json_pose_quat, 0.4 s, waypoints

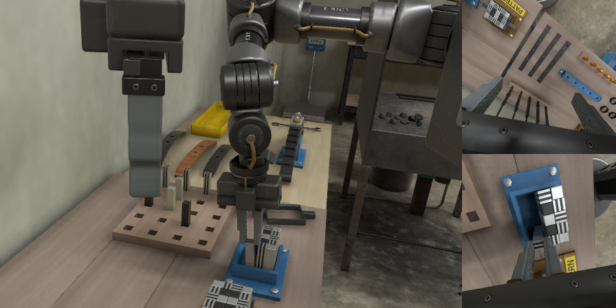R 427 -196 95, -10 4 -99, -92 38 11, 16. L 613 156 406, 0 0 -100, 0 100 0, 110. Base. Camera 608 494 537, -17 -91 -36, -98 16 8
{"right": {"position": [0.427, -0.196, 0.095], "rotation": [0.032, 0.555, -0.830, -0.044], "gripper": 0.016}, "left": {"position": [0.613, 0.156, 0.406], "rotation": [0.001, 0.000, -1.000, 0.000], "gripper": 0.110}, "base": [0.000, 0.000, 0.000]}

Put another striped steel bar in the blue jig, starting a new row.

{"right": {"position": [0.427, -0.196, 0.093], "gripper": 0.026}}
